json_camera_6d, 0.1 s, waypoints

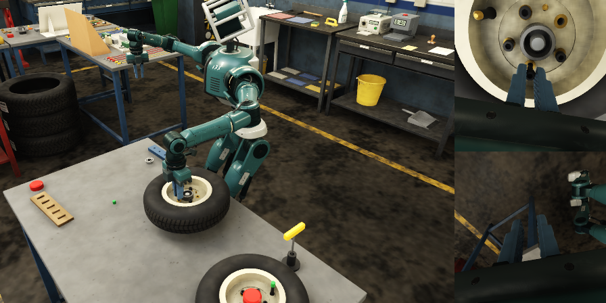R -468 -407 1939, -1 86 52, 94 -17 30, 20. L -171 149 1274, -1 85 53, 64 41 -65, 12. Base. Camera 922, 1 -85 -53
{"right": {"position": [-0.468, -0.407, 1.939], "rotation": [-0.345, -0.489, 0.801, 0.939, -0.172, 0.299], "gripper": 0.020}, "left": {"position": [-0.171, 0.149, 1.274], "rotation": [0.765, -0.334, 0.550, 0.644, 0.411, -0.646], "gripper": 0.012}, "base": [0.000, 0.000, 0.000]}

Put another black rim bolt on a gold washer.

{"right": {"position": [-0.469, -0.406, 1.939], "rotation": [-0.345, -0.489, 0.801, 0.939, -0.172, 0.299], "gripper": 0.021}, "left": {"position": [-0.171, 0.156, 1.277], "rotation": [0.765, -0.334, 0.550, 0.643, 0.411, -0.646], "gripper": 0.000}, "base": [0.000, 0.001, 0.001]}
